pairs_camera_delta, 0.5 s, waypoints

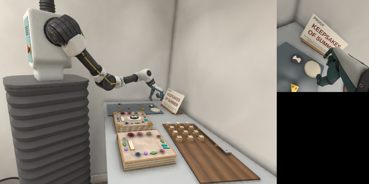R 138 61 1115, -6 97 22, 97 0 24, 42, tips 15 8 117, 15 85 118, 7 43 74, -10 40 66, -21 39 60. Base. Camera 398, 5 -97 -23

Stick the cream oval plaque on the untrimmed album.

position x=-4 y=+70 z=+16 rotation rx=+0.3 ry=-0.4 rz=-0.4 grip=-1 thumb thumb_x=+0 thumb_y=+0 thumb_z=+0 middle middle_x=+0 middle_y=+1 middle_z=+0 ring ring_x=+0 ring_y=+0 ring_z=+0 little little_x=+0 little_y=+0 little_z=-1 | base forward=+0 left=+0 turn_left=+0.0
